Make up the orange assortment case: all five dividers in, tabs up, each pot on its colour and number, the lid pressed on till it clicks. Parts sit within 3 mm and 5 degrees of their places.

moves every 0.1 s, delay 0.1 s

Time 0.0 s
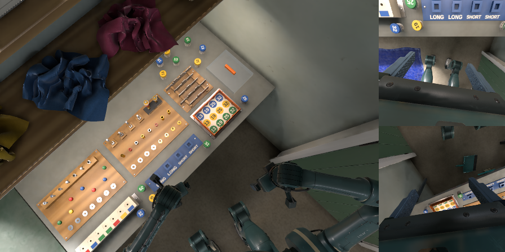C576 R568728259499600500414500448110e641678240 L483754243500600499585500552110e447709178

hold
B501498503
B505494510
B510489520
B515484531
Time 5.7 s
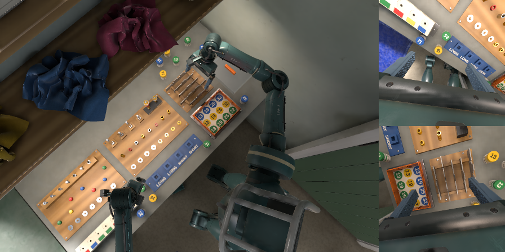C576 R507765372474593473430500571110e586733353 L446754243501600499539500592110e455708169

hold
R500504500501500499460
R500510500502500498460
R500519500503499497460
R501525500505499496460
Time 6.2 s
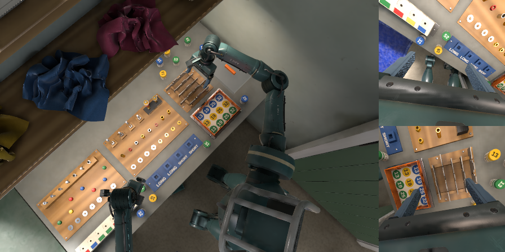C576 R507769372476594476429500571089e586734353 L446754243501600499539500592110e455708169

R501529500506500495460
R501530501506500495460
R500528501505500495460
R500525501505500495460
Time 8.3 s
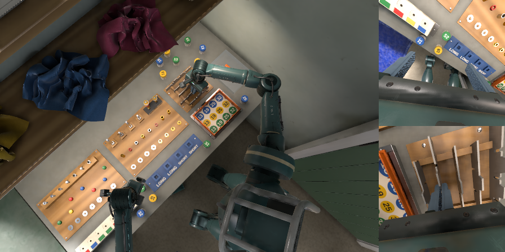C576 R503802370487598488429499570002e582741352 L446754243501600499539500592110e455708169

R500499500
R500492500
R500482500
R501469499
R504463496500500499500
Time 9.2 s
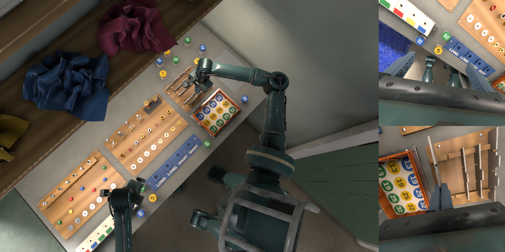C576 R512788361489599491429499571002e595733351 L446754243501600499539500592110e455708169

R541508461502500497500
R535509467501500497500
R521506480
R508503492
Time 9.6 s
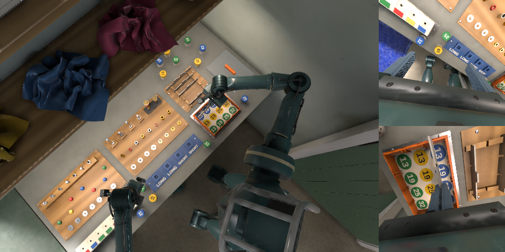C576 R528791346493599493429499571002e607724346 L446754243501600499539500592110e455708169

hold
hold
hold
R500502501501500500500
R500504502
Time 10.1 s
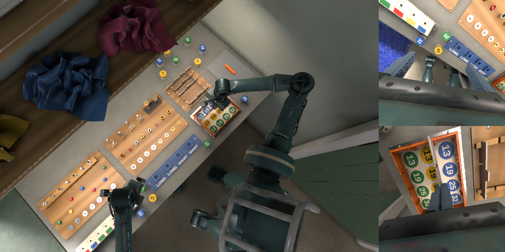C576 R529792346493599493429500571002e608724346 L446754243501600499539500592110e455708169

R500505501
R499505500
R499505499
R498505499
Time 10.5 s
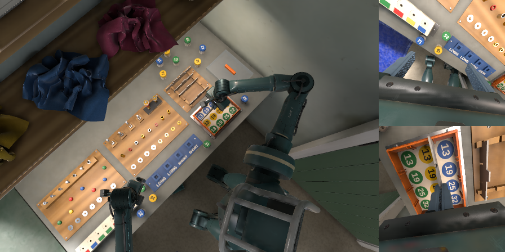C576 R529794346493600494429499570002e607725346 L446754243501600499539500592110e455708169

R499505499499500501500
R500506500498500502500
R500506500498500503500
R500505501498500503500e505500498
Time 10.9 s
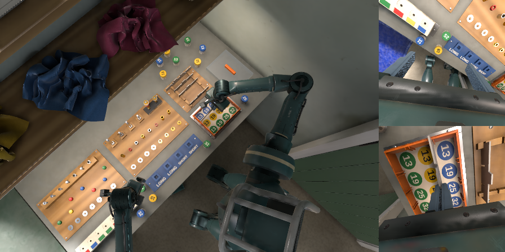C576 R529796346491599492429499570002e607724346 L446754243501600499539500592110e455708169

R501505501498500503500e504501498
R501505501498500502500
R501505501498500501500
R500506500
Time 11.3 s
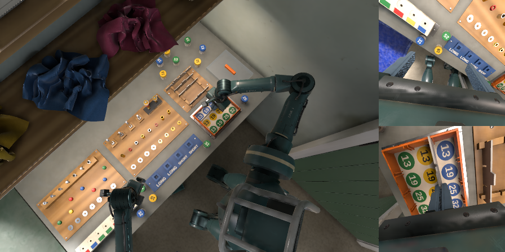C576 R529798346487599489429499570002e609725345 L446754243501600499539500592110e455708169

R500506500
R500505500
R500505500
R500505500
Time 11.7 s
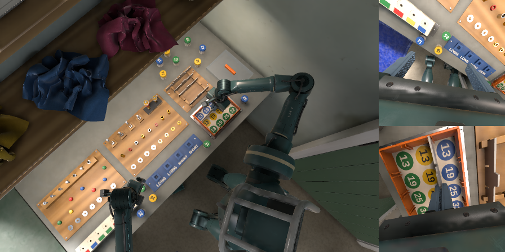C576 R529801346487598488429499570002e608725346 L446754243501600499539500592110e455708169

R500505500
R500505500
R500504500
hold
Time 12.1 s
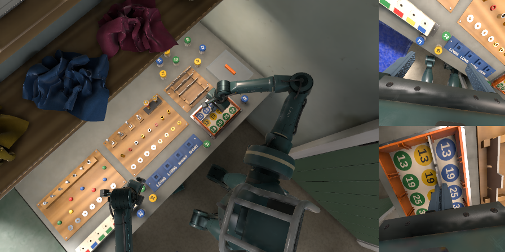C576 R529803346487598488429499570002e608725346 L446754243501600499539500592110e455708169

hold
R501501501500500500511
hold
R500501500
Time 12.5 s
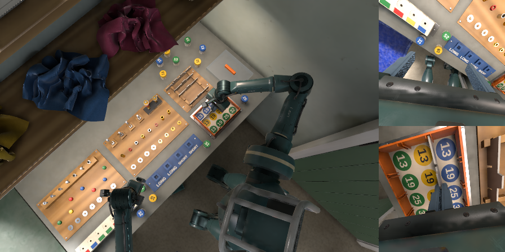C576 R529803346487598488429499570011e608725346 L446754243501600499539500592110e455708169

hold
R500496499
R500489500
R500478501
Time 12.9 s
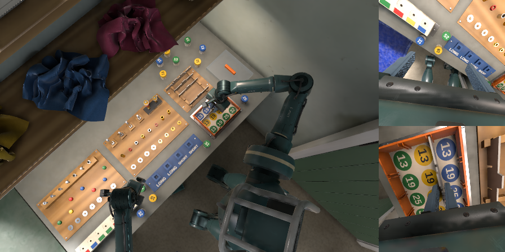C576 R529801346487598488429499570013e608725346 L446754243501600499539500592110e455708169

R499466501
R492465507500500500509
R480477522
R468491535
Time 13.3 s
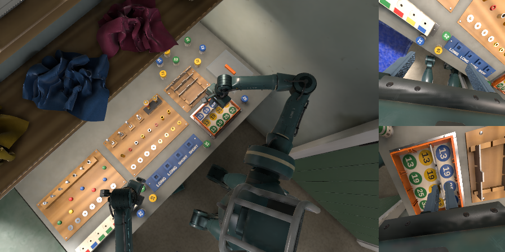C576 R525788350487598488429499571022e607726346 L446754242501600500539500592110e455708169

R461498542
R459499544
R459500544
R460501544
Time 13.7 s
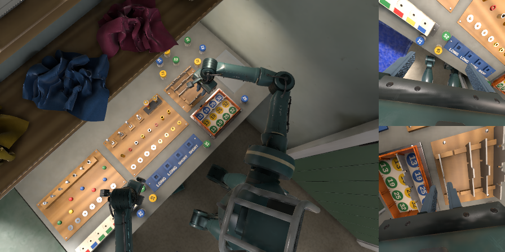C576 R508788368487598487429500570022e588736352 L446754243501600499539500592110e455708169

R460500545e444513503
R462500543e442507499
R465500539e443501495
R472501530501501500500
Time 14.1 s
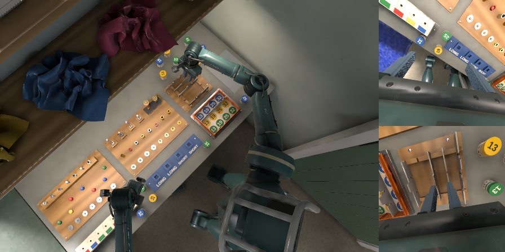C576 R492788386488598487429500570022e563740352 L446754243501600499539500592110e455708169

R482500520
R490501512
R496501506
hold
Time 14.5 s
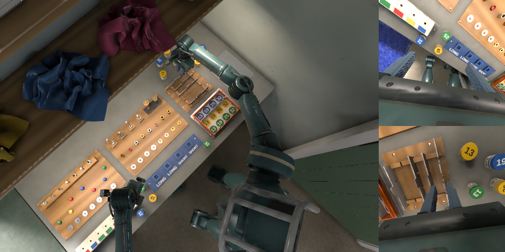C576 R487788391488598488430500571022e552739350 L446754243501600499539500592110e455709169

hold
hold
R496510496
R492520493
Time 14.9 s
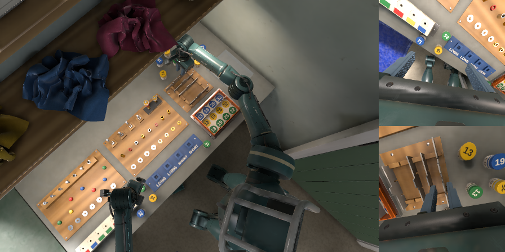C576 R487789391488599488430500571022e552740350 L446754243501600499539500592110e455709169

R492529494
R496531497
R499524499501500500500
R499514500
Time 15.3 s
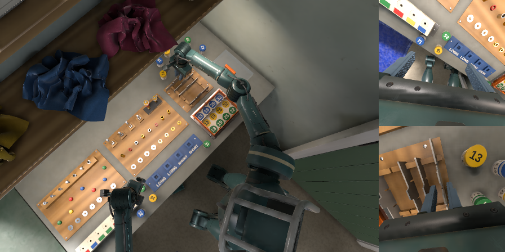C576 R484801389488599488429499571022e551744349 L446754243501600499539500592110e455709169

R500505500
hold
hold
R500500500500500500478
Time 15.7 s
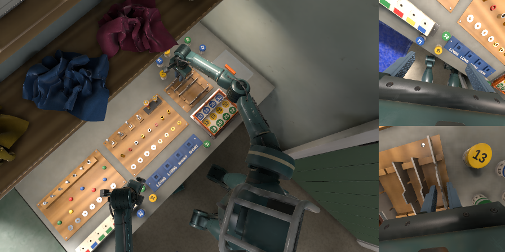C576 R484802389488599489429499571022e551745349 L446754243501600499539500592110e455709169

hold
hold
hold
R500499500
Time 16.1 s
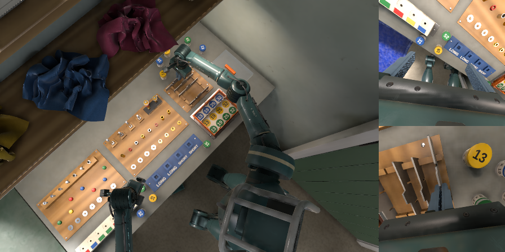C576 R484802389488599489429499571003e551745349 L446754243501600499539500592110e455709169

R500493500
R500484500
R500471500
R503463498
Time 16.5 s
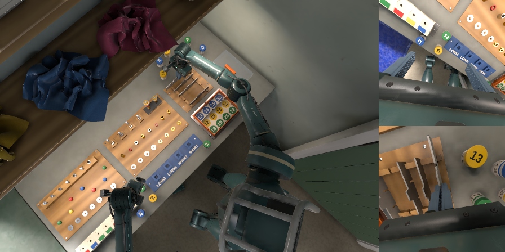C576 R484796389488599489429499571002e551742349 L446754243501600499539500592110e455709169

R513469487
R525482476
R535492467501500499500
R539496461
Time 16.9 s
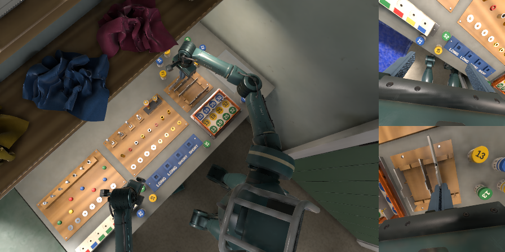C576 R494786381488599491430498571002e568740353 L446754243501600499539500592110e455709169

R541497458500499498500
R542497457500499498500
R542497458500500498500
R542498458
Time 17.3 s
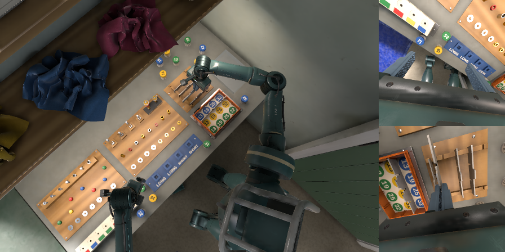C576 R511785363490599492429498571002e591734352 L446754243501600499539500592110e455709169

R542498459500500499500
R542498458501500498500
R542497458
R540498459500500498500
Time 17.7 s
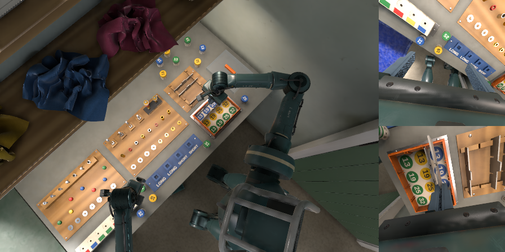C576 R529784346491599494429498571002e609724345 L446754243501600499539500592110e455709169

R530507470
R516518484
R506521494
R502517498500500500500
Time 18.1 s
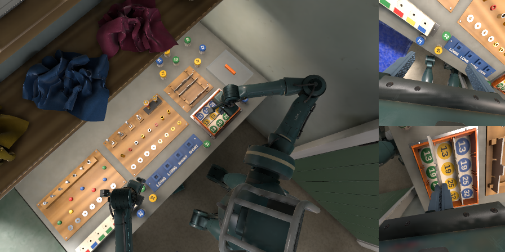C576 R537789337493600494429499571002e615719341 L446754243501600499539500592110e455709169

R500510500
hold
hold
hold
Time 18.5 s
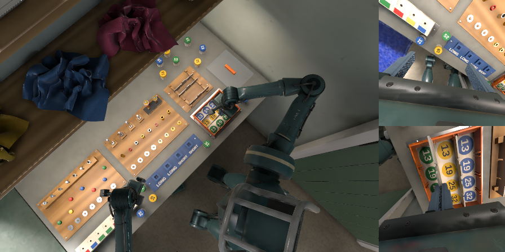C576 R537792337493600494429499571002e615719341 L446754243501600499539500592110e455709169

R500500500
R501502501
R501504501
R501505501
R500505500
R499505499
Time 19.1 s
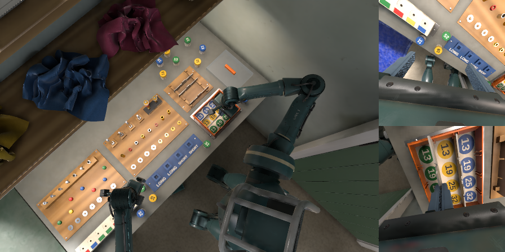C576 R537794337493600494429499571002e615719341 L446754243501600499539500592110e455709169

R498505498
R499505499499500501500
R500505500498500502500
R500506500497500503500
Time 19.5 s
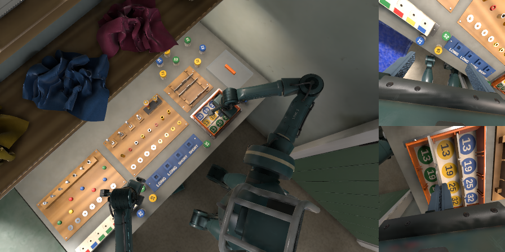C576 R537796337492599493429499571002e614720342 L446754243501600499539500592110e455709169

R500506501497500503500
R501505501498500503500e505502497
R501505501498500502500e504502498
R500505500
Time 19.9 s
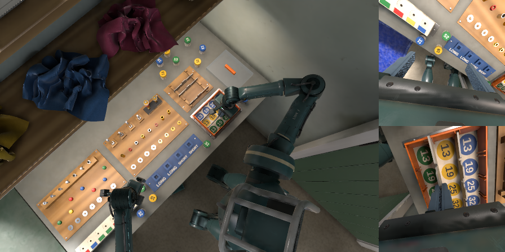C576 R537798337487599489429499571002e616720341 L446754243501600499539500592110e455709169

R500506500
R500505500
R500505500
R500505500
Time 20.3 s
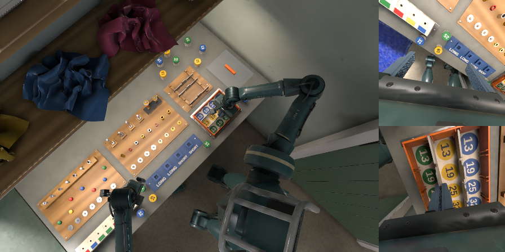C576 R537800337487598488429499571002e615720341 L446754243501600499539500592110e455709169

R500506500
R500506500
R500505500
hold
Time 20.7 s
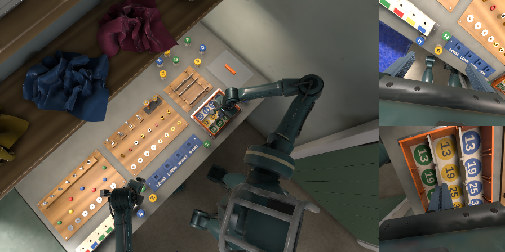C576 R537803337487598488429499570002e614720342 L446754243501600499539500592110e455709169

hold
R500500500
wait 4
R500500500500500500511
hold
hold
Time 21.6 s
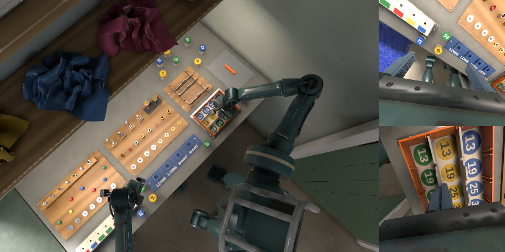C576 R537803337487598488429499570010e614720342 L446754243501600499539500592110e455709169

hold
R500496500
R500489500
R500477501
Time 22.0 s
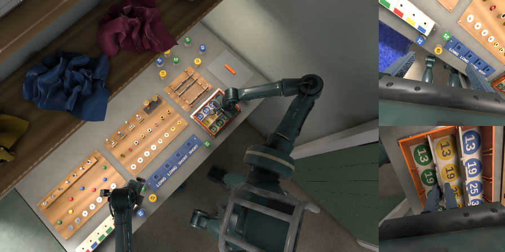C576 R537802337487598488429499571013e615720341 L446754243501600499539500592110e455709169

R499465501
R491465510500500500509
R478478527
R467491541
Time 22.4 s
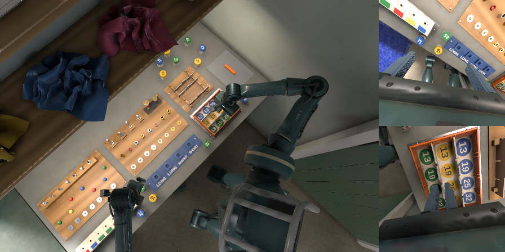C576 R535789341487599489429499571018e614721342 L446754242501600500539500592110e455709169

R463496546
R464497545
R468498540
R475498531
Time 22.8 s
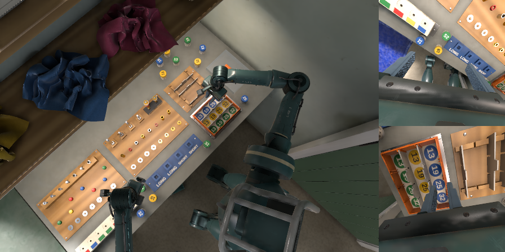C576 R520787359488598488429500571022e599731350 L446754243501600499539500592110e455709169

R483499522
R491500512
hold
hold
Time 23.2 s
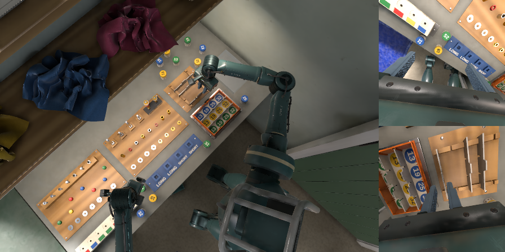C576 R514786367488599488429500571022e593734351 L446754243501600499539500592110e455709169

hold
R496510496
R492520493
R493529493
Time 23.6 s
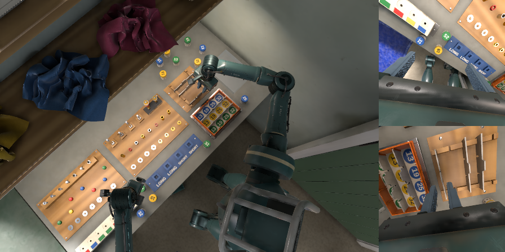C576 R513789366487599488429499571022e592735351 L446754243501600499539500592110e455709169

R497531497
R499525499
R499514500500500501478
R500506500
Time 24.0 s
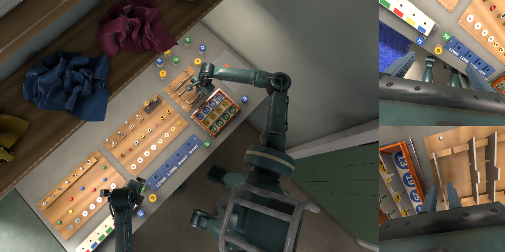C576 R511800365487599488429499571022e591737352 L446754243501600499539500592110e455709169

hold
hold
hold
hold
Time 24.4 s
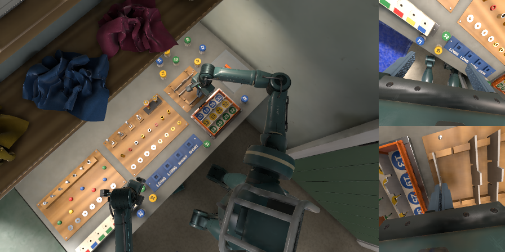C576 R511801365487598488429499571002e591737352 L446754243501600499539500592110e455709169

R500498500
R500492500
R500483499
R501471498500498500500
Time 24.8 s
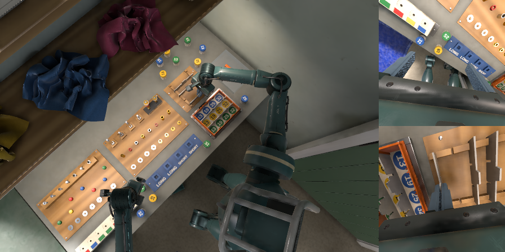C576 R511797365487598488429499571002e591736351 L446754243501600499539500592110e455709169

R502465495500493500500
R506474485500479499500
R511488474500465499500
R514496469500457500500
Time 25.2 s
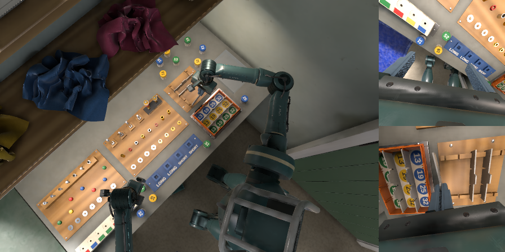C576 R514787358491599486412499548002e593734351 L446754243501600499539500592110e455709169

R514498468500455500500
R514498468500455499500
R514498468500455499500
R514498469499455500500
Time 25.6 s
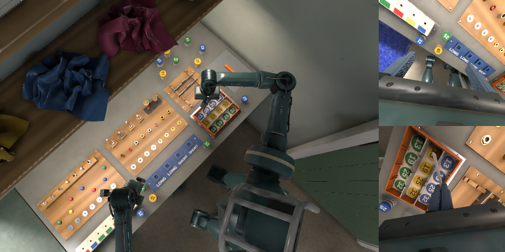C576 R520786345502599484401499483002e594734351 L446754243501600499539500592110e455709169

R514499470499456500500
R512504475500462499500
R509509480500469499500
R505514488500483500500
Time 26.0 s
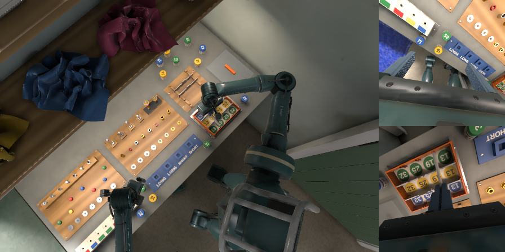C576 R525787334511599488426500433002e593734351 L446754243501600499539500592110e455709169

R502515496
R500510500
R500504501500500500500
R500501500
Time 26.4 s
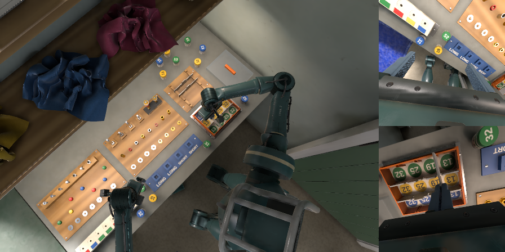C576 R525792333511599488429500429002e594735351 L446754243501600499539500592110e455709169

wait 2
R499500500
R499501500499500500500
R499503500
R500505500
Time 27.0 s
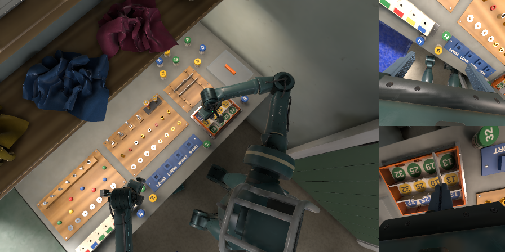C576 R525792333511599488429499429002e593735351 L446754243501600499539500592110e455709169

R500506500
R500505500
R500505500
R500506500
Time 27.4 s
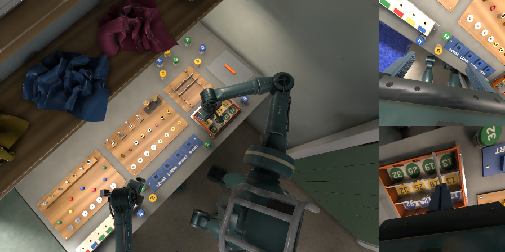C576 R525794333512599488429499429002e593736351 L446754243501600499539500592110e455709169

R500506500
R500505500
R500505500
R500506500
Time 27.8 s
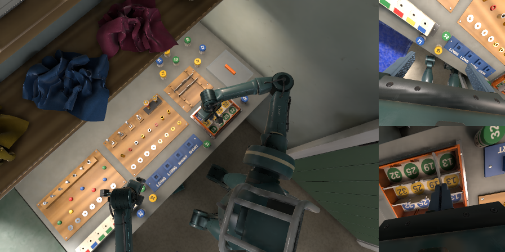C576 R525797333512599488429499429002e593736351 L446754243501600499539500592110e455709169

R500506500
R500505500e499498501
R500505500e499496501
R500505500e499499500
